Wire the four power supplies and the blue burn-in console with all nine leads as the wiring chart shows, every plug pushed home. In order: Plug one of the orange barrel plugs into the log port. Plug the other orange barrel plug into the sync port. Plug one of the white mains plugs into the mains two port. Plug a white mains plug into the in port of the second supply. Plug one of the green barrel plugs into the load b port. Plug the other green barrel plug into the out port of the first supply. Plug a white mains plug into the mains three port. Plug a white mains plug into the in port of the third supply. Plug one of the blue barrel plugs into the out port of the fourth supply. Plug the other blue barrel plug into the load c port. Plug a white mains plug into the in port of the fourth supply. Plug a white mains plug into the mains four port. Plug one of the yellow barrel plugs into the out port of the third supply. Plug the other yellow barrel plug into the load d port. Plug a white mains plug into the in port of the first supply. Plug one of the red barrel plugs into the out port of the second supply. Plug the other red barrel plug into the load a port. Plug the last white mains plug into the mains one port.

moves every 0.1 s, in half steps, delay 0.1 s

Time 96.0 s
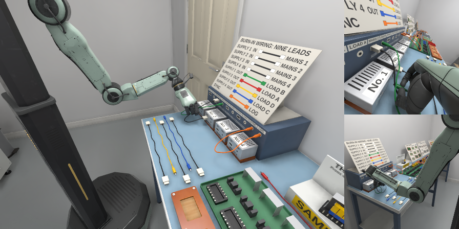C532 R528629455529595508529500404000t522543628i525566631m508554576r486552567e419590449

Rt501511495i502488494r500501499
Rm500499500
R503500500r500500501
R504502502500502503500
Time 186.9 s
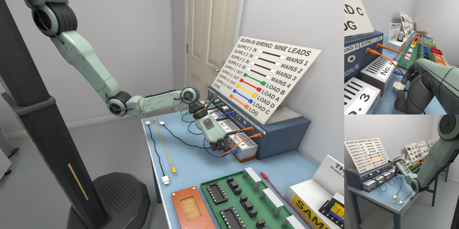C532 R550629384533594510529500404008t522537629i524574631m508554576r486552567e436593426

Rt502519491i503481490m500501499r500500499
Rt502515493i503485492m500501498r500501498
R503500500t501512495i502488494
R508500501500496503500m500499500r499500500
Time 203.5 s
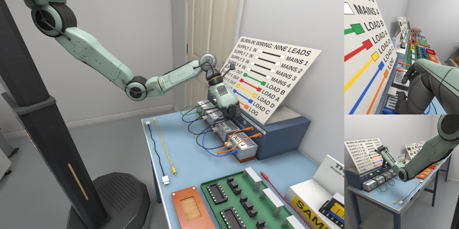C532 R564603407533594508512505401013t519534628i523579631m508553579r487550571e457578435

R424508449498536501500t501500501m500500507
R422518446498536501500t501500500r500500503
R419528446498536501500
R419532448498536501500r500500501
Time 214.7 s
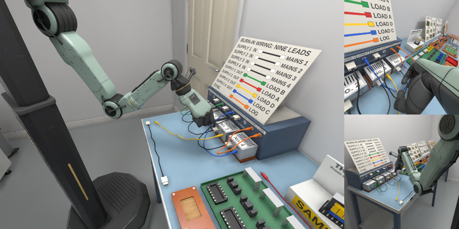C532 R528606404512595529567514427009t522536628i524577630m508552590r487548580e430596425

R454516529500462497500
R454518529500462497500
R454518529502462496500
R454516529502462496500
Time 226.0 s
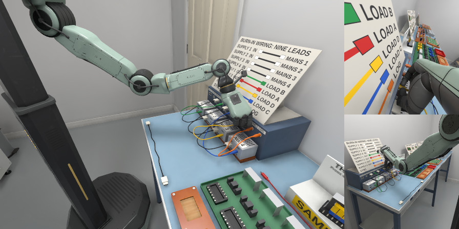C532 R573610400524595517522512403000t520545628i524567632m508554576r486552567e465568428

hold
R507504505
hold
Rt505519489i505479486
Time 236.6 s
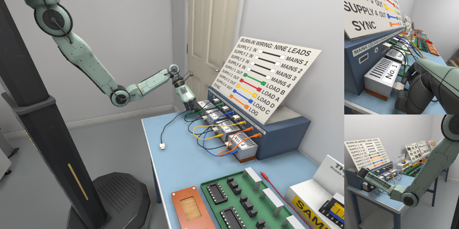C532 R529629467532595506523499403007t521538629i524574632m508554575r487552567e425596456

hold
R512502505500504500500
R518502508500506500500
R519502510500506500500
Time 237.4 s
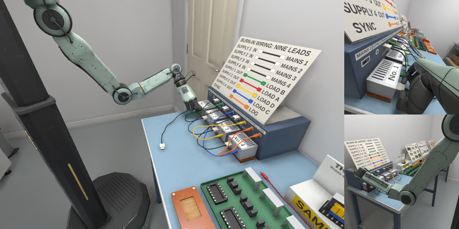C532 R532629468533594504517499401007t518538628i524574632m508554575r487552567e428595458

R514502507501500502500
R516502507
R516500507
R514500504502496499500
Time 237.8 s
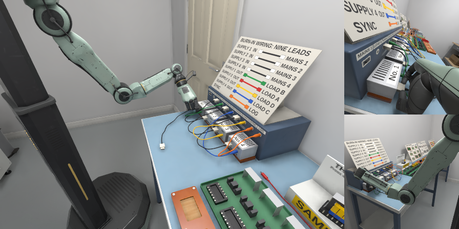C532 R532629468532595504516499401007t518538628i523574632m508554575r487552567e430594458

R511498504502494499500
hold
R511500504
hold
hold
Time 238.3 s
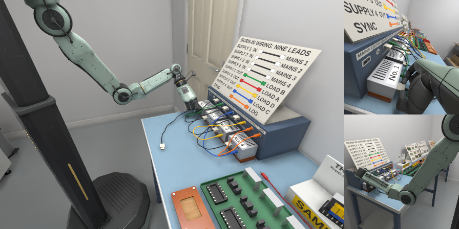C532 R532629468533594505518499402007t518538628i523574632m508554575r487552567e429595458

R504500502t506521490i505477486m500500501r500499501
R500498500t505511495i502488492m500499506r500498505
R500498500t504499500i500501497m500499507r500499506
R497496500t504495501i500505498m500498510r500497509
R490484498t503494501i499506499m500499509r500498508
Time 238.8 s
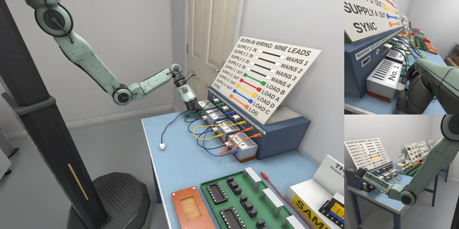C532 R532629468533594505518499402007t519538628i524575631m508553581r487550572e428595457

R479472494t502495501i499505500
R468462490498494501500t500499500
R461454489500486500500i500500501
R467448489501476502500i500499500
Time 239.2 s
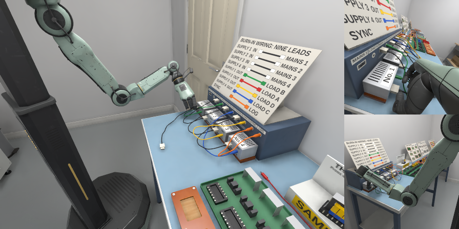C532 R527623467533594505520499402016t523532629i523581630m508552589r487548580e425596456

R481444493500468503500t500501500
R499440493500464503500i500499500
R512436490500462503500
R518436487500464503500
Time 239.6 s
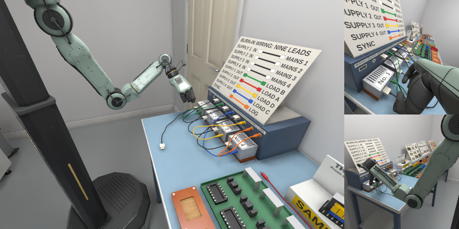C532 R523611465529595513542500409014t522533629i523580630m508552590r487548580e421599452

R521440487498468504500
R518448490498472501500
R515460493498478501500
R509476495
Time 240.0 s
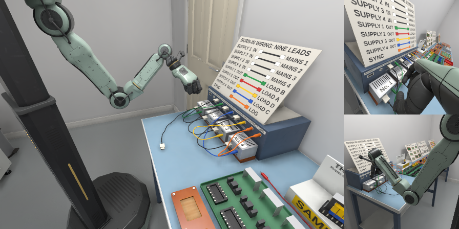C532 R526597462523596519564500423014t522533629i523580631m508552590r487548580e427597451

R502492499500498500500
hold
hold
hold
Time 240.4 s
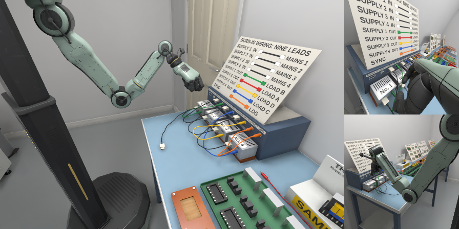C532 R527594462521596520567500426014t522533629i523580631m508552590r487548580e429596450

B500500494
B500500484
B500500472
R500500497 B500500462
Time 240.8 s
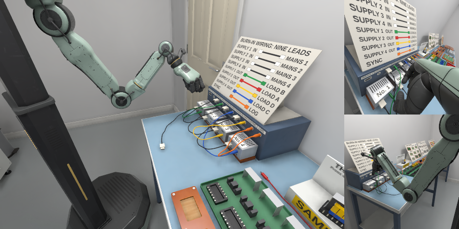C532 R529594457522596519565500424014t522533629i523580631m508552590r487548580e429596449

B500500453
R500500497 B500500446
B500500442
B500500441
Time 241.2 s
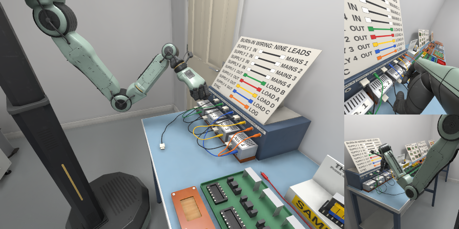C532 R532594433525596515552500415014t522533629i523580631m508552590r487548580e433596441

B500500441
B500500443
R500500500 B500500448
B500500455
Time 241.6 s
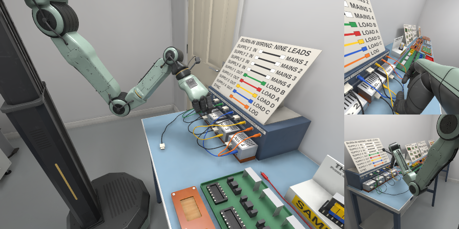C532 R532595404527596511536500407014t522533629i523580631m508552590r487548580e435596430

B500500463
B500500474
R500500503 B500500485
R501500504
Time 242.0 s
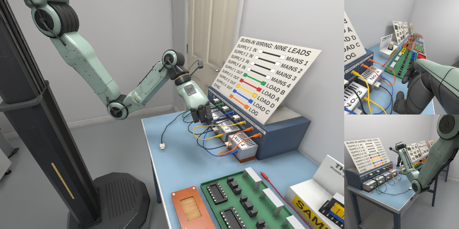C532 R529595388528596508527500404014t522533629i523580631m508552590r487548580e436596423

hold
hold
hold
hold
R520500483500494503500t500502500i501497500
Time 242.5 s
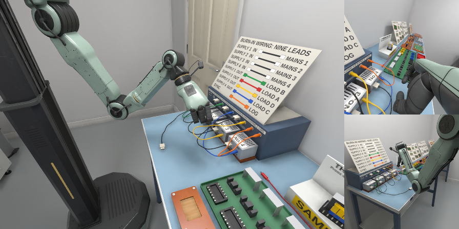C532 R529595388528596508526500404014t522533629i523580631m508552590r487548580e436596423

R541502468501488504500t500504500i501495500
R559504455501484504500t500504500i501495500
R568504447500480506500t500503500i500495500
R574502439498478507500t500502500i500495500
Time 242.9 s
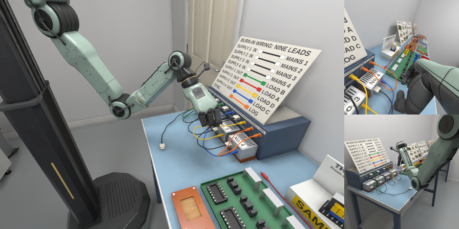C532 R537595382524596510534501406008t522536629i524575631m508552590r487548580e442592418

R579502435498476507500t500502500i501495500
R582504435497476505500t500502500i501496500
R579504435498478504500t500503500
R573504440498480504500t500504500
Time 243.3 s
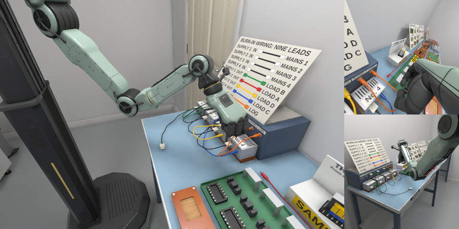C532 R554597369515598513550504414003t523539629i525569631m508552590r487548580e455582409

R569506446497480503500t500505500
R563508454497482503500t500501499i500498499
R554508462497486503500t500503498i500495498m500500498r500500498
R548508464496488501500t500500499i499500500m500501500r500500499
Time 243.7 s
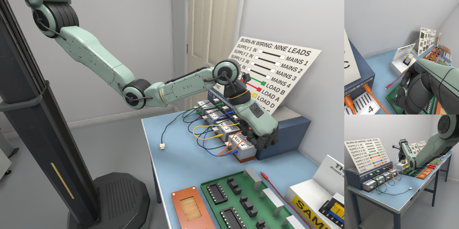C532 R569598357508599514563506422000t523543629i525568631m508552590r487548580e466568400

R545508467496488501500t500503499i500499499m500500499
R541508470497490500500t500501501i500502501m500500501r500500501
R536508477497490500500
R522504486
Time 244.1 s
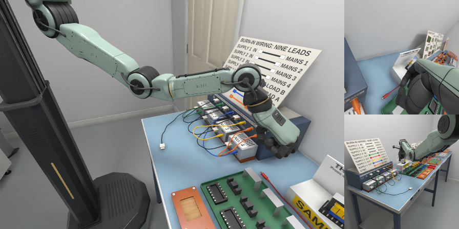C532 R579601349504599513570507428000t523545628i525566630m508552589r487548579e474554394

hold
hold
hold
hold
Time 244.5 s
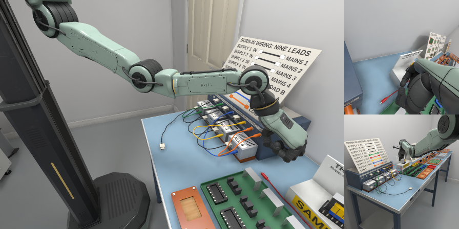C532 R582601347504599513571506430000t523545629i525567631m508552589r487548580e476549393

hold
R501504502
R501512502e500510500
R500526500e502526499
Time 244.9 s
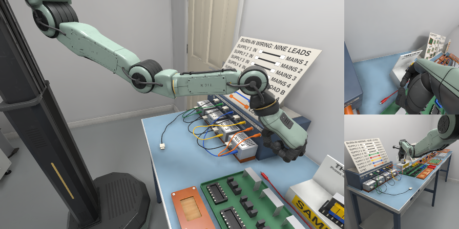C532 R582602347504599512571506430000t523545629i525567631m508552589r487548580e476549393

R500540500e500538500
R500550500e500540500
R500546500e500538500
R498538501e500538500
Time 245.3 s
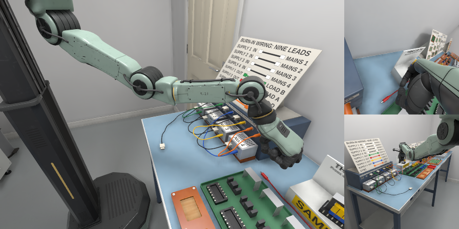C532 R582610347504599512571506430000t523545629i525567631m508552589r487548580e476556393

R498532501e500536500
R500530500e500534500
R499534498e502536499
R499536498e502536499
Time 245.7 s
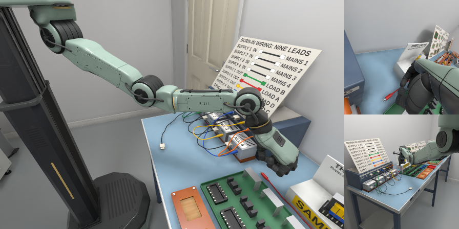C532 R582618347504599512571506430000t523545629i525567631m508552589r487548580e476564393

R500534500e502536499
R500536500e502536499
R500532500e500536500
R500520500e502532499
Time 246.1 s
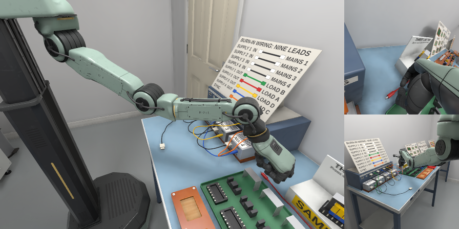C532 R582626347504599512571506430000t523545629i525567631m508552589r487548580e476572393

Re502516499
hold
hold
hold
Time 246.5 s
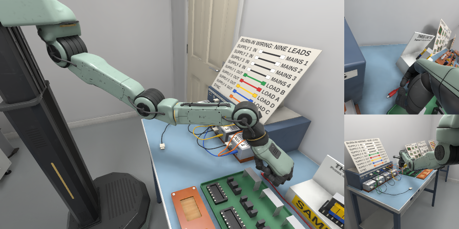C532 R582629347504599512571506430000t523545629i525567631m508552589r487548580e476576393

hold
R498518501
R497534503
R497538503
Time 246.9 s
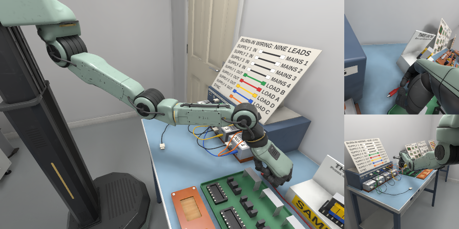C532 R582632347504599512571506430000t523545629i525567631m508552589r487548580e476577393

R497530503
R496518511
R495504522500500500500
R492502531
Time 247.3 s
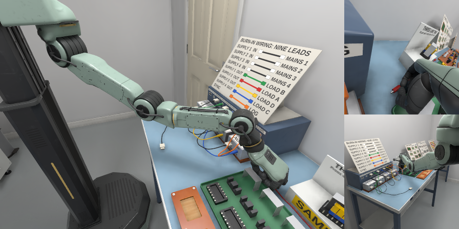C532 R581636349504599512571506430000t523545629i525567630m508552589r487548580e475579393

R492502531i499501501
R492502528
R491504526
R491504526
